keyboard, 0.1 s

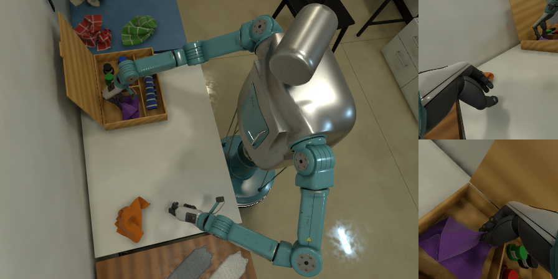R -264 1228 642, 14 99 3, -97 14 -19, 0, tips 12 34 125, 24 44 124, 2 51 127. L 36 1183 182, -17 89 42, 98 18 1, 20, tips 15 -29 124, 21 -65 125, 4 -64 125. Base. Camera 1275, 11 92 36, 99 -12 0

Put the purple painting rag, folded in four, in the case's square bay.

R> a2 f2 s1
